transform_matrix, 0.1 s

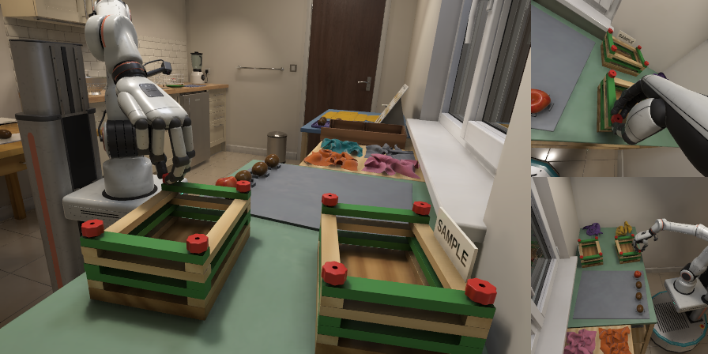R 370 -310 129, 0 1 -100, 88 -47 0, 15, tips 17 48 175, 35 82 177, 8 86 177, -14 61 80, -31 59 73. Base. Camera 689 -908 347, -18 93 -32, 98 20 4
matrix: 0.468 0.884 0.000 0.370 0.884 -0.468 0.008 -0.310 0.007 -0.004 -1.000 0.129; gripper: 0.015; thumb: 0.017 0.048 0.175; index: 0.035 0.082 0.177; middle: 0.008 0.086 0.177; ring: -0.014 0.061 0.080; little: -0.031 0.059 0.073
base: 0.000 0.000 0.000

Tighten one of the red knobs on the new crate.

matrix: 0.531 0.847 0.003 0.369 0.847 -0.531 -0.002 -0.311 0.000 0.003 -1.000 0.130; gripper: 0.000; thumb: 0.032 0.082 0.162; index: 0.030 0.066 0.170; middle: 0.008 0.069 0.170; ring: -0.015 0.060 0.080; little: -0.030 0.059 0.073
